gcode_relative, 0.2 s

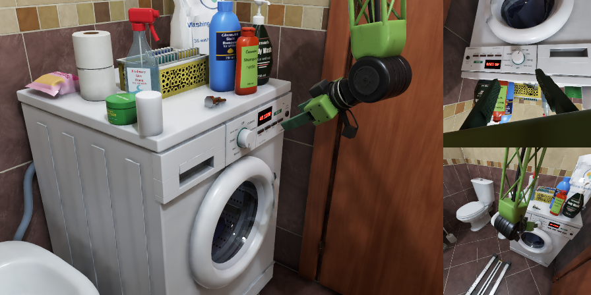R 835 105 861, 79 20 -57, -42 86 -28, 70. Camera 106 640 1188, 82 -39 -42, -42 -91 1

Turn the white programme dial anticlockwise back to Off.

G91 G1 X17.5 Y1.1 Z-22.2 A2.1 B-4.9 C1.5 S70.0
